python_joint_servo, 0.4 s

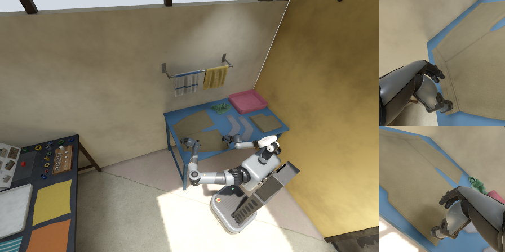R joints 21 44 -48 137 10 -100 72, 460 -115 59, 0 -1 -100, 99 -15 0, 62, tips 17 8 124, 27 86 125, 6 87 125, -16 87 121. L joints 53 68 -60 101 54 -52 45, 665 245 68, 0 -1 -100, -99 15 0, 60, tips 17 -9 124, 27 -85 125, 6 -85 125, -16 -85 121. Torso joints 587. Base. Camera -106 828 1469, 52 -41 -75, -58 -81 5
right.servo_j([0.370, 0.761, -0.831, 2.387, 0.175, -1.744, 1.260])
right.gripper.move(0.062)
right.move_thumb(0.017, 0.008, 0.124)
right.move_index(0.027, 0.086, 0.125)
right.move_middle(0.006, 0.087, 0.125)
right.move_ring(-0.016, 0.087, 0.121)
left.servo_j([0.918, 1.178, -1.056, 1.763, 0.951, -0.908, 0.787])
left.gripper.move(0.060)
left.move_thumb(0.017, -0.009, 0.124)
left.move_index(0.027, -0.085, 0.125)
left.move_middle(0.006, -0.085, 0.125)
left.move_ring(-0.016, -0.085, 0.121)
torso.move(0.587)
base.move(0.000, 0.000, 0.000)

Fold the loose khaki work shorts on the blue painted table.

right.servo_j([0.352, 0.745, -0.874, 2.336, 0.123, -1.705, 1.288])
right.gripper.move(0.059)
right.move_index(0.027, 0.085, 0.125)
right.move_middle(0.006, 0.085, 0.125)
right.move_ring(-0.016, 0.085, 0.121)
left.servo_j([0.886, 1.146, -1.073, 1.715, 0.929, -0.852, 0.753])
left.move_thumb(0.017, -0.008, 0.124)
left.move_ring(-0.016, -0.086, 0.121)
